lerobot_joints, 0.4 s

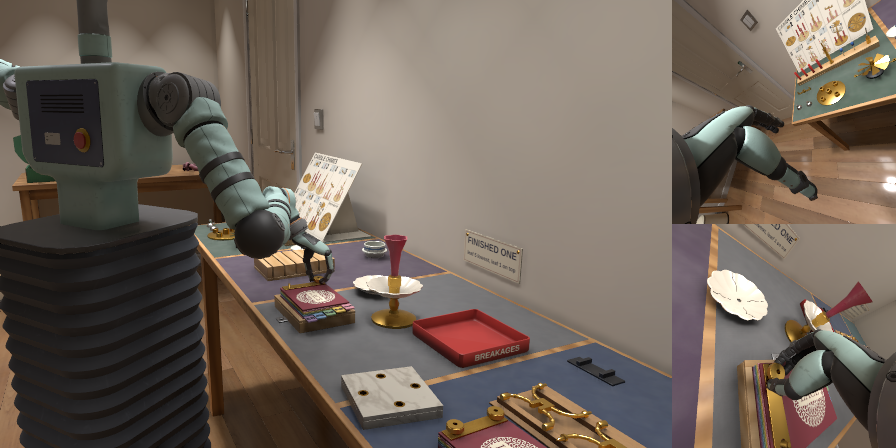R joints -10 40 -19 124 50 -138 158, 264 -382 867, 0 0 -100, 15 -99 0, 16, tips 12 24 104, 19 55 105, 4 52 105. L joints -67 106 56 121 85 -47 55, 377 415 1104, 0 0 -100, -100 0 0, 81, tips 13 10 103, 18 -89 104, 3 -90 105. Torso joints 357. Base. Camera -793 -1026 1289, 85 48 -23, 49 -87 0
{"right_j1.pos": -10.4, "right_j2.pos": 40.3, "right_j3.pos": -19.0, "right_j4.pos": 124.2, "right_j5.pos": 49.6, "right_j6.pos": -137.7, "right_j7.pos": 157.9, "right_grip.pos": 20, "right_thumb_x.pos": 12.1, "right_thumb_y.pos": 24.1, "right_thumb_z.pos": 104.4, "right_index_x.pos": 18.9, "right_index_y.pos": 54.7, "right_index_z.pos": 105.2, "right_middle_x.pos": 3.5, "right_middle_y.pos": 51.6, "right_middle_z.pos": 104.7, "left_j1.pos": -66.9, "left_j2.pos": 106.1, "left_j3.pos": 56.1, "left_j4.pos": 121.5, "left_j5.pos": 85.0, "left_j6.pos": -46.8, "left_j7.pos": 55.0, "left_grip.pos": 100, "left_thumb_x.pos": 12.7, "left_thumb_y.pos": 10.4, "left_thumb_z.pos": 103.3, "left_index_x.pos": 17.8, "left_index_y.pos": -89.1, "left_index_z.pos": 104.3, "left_middle_x.pos": 3.4, "left_middle_y.pos": -89.5, "left_middle_z.pos": 105.2, "t1.pos": 357.0, "forward.pos": 0.0, "left.pos": 0.0, "turn_left.pos": 0.0}

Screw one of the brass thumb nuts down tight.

{"right_j1.pos": -11.5, "right_j2.pos": 42.7, "right_j3.pos": -19.8, "right_j4.pos": 125.3, "right_j5.pos": 45.8, "right_j6.pos": -131.3, "right_j7.pos": 151.3, "right_grip.pos": 25, "right_thumb_x.pos": 12.0, "right_thumb_y.pos": 22.5, "right_thumb_z.pos": 104.6, "right_index_x.pos": 18.9, "right_index_y.pos": 57.1, "right_index_z.pos": 105.4, "right_middle_x.pos": 3.4, "right_middle_y.pos": 54.1, "right_middle_z.pos": 104.8, "left_j1.pos": -67.0, "left_j2.pos": 106.1, "left_j3.pos": 56.0, "left_j4.pos": 121.5, "left_j5.pos": 84.9, "left_j6.pos": -46.7, "left_j7.pos": 55.1, "left_grip.pos": 100, "left_thumb_x.pos": 12.7, "left_thumb_y.pos": 10.4, "left_thumb_z.pos": 103.3, "left_index_x.pos": 17.8, "left_index_y.pos": -89.1, "left_index_z.pos": 104.3, "left_middle_x.pos": 3.4, "left_middle_y.pos": -89.5, "left_middle_z.pos": 105.2, "t1.pos": 357.5, "forward.pos": -0.1, "left.pos": -0.1, "turn_left.pos": 0.0}
